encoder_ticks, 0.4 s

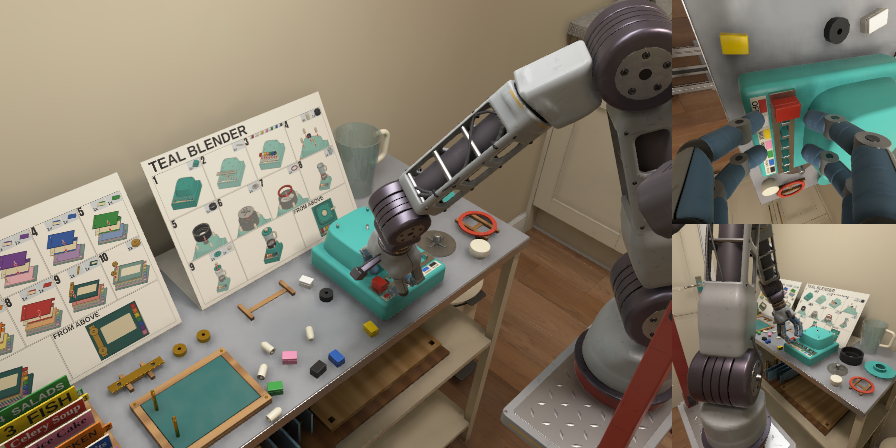R joints -41 16 126 -38 44 73, 698 195 90, 28 -32 -90, 95 -2 30, 35, tips 18 -25 147, 18 26 147, -18 25 147, -18 -25 146. Torso joints 314. Base. Camera 139 881 924, 56 -54 -63, -68 -73 2
1583,2235,3479,1621,2553,2884,35,18,-25,147,18,26,147,-18,25,147,-18,-25,146,314,0,0,2048

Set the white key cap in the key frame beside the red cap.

1583,2331,3275,1668,2753,2750,36,18,-25,147,18,26,147,-18,25,146,-18,-25,146,314,0,0,2048
